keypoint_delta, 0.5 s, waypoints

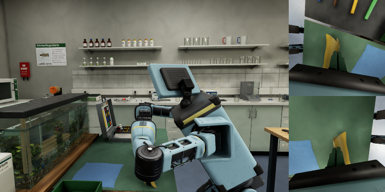R -1 459 1101, 0 100 -2, 100 0 1, 2. L -4 459 920, -1 100 1, -100 -1 -1, 2. Base. Camera 579, 0 12 99, 100 1 0

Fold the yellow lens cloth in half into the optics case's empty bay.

R458455506497501497505501508 L492455520497501493505500504 B500500500
